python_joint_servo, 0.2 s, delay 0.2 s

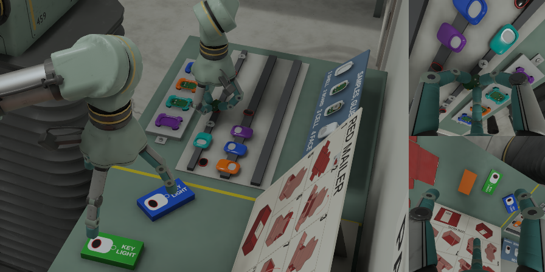R joints 115 63 -99 95 -123 127 78, 464 -411 220, 0 0 -100, 0 100 0, 142, tips 0 -82 147, 71 41 147, -71 41 147. L joints 91 22 -103 107 -121 93 -51, 448 59 28, 0 0 -100, -31 -95 0, 19, tips 0 14 132, 18 -10 132, -16 -9 132. Torso joints 290. Camera 821 -1009 946, -26 70 -66, 93 36 2
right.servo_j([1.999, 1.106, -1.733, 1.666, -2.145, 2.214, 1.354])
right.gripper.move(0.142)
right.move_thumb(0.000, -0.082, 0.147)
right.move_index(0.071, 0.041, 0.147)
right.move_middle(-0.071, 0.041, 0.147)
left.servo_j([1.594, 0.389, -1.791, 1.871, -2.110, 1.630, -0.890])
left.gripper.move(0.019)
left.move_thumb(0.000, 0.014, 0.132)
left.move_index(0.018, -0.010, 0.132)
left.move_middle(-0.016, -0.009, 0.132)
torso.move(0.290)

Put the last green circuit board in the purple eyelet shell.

left.servo_j([1.650, 0.282, -1.877, 2.031, -2.085, 1.527, -1.392])
left.gripper.move(0.005)
left.move_thumb(0.000, 0.013, 0.131)
left.move_index(0.015, -0.009, 0.131)
left.move_middle(-0.014, -0.008, 0.130)
